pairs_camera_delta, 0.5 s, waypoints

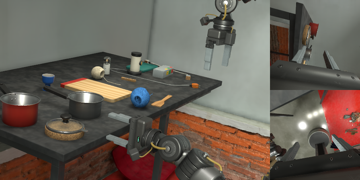R 275 -86 1516, -11 95 28, 63 -15 76, 110. L -67 109 1331, -84 -24 48, 11 -95 -28, 60. Camera 555, 11 -95 -28

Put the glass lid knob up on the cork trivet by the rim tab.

R: position x=+0 y=+0 z=+0 | L: position x=+0 y=-1 z=-1 rotation rx=+0.1 ry=-0.1 rz=+0.2
